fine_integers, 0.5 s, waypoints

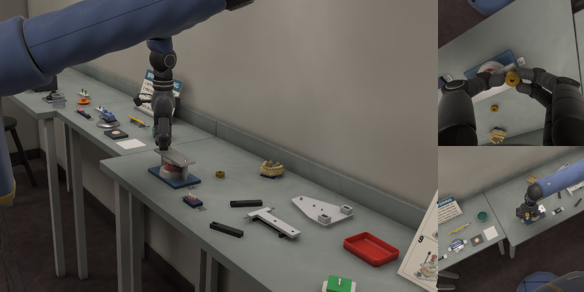R 610 -41 900, 0 0 -100, 43 90 0, 19, tips 0 -22 158, 15 19 160, -15 20 160. Camera -23 -1301 1413, 52 78 -34, 84 -54 4
61034,-4127,89966,6910,30610,-8,1919,0,-2189,15780,1517,1940,15973,-1517,2019,16047

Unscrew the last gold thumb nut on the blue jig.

61245,-4201,90059,-6724,30638,-61,248,0,-1721,15619,1517,1439,15772,-1517,1395,15779
